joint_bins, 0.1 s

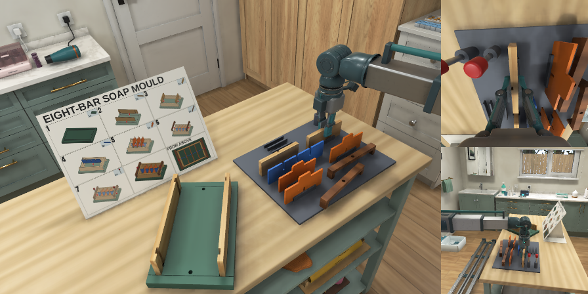R joints 80 90 149 125 0 -89 100, 179 -724 55, 0 0 -100, -1 100 0, 11. Torso joints 618. Base. Camera 810 -191 657, -35 -70 -63, -85 52 -10

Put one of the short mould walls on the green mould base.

128 131 128 128 128 125 128 1 128 128 128 128
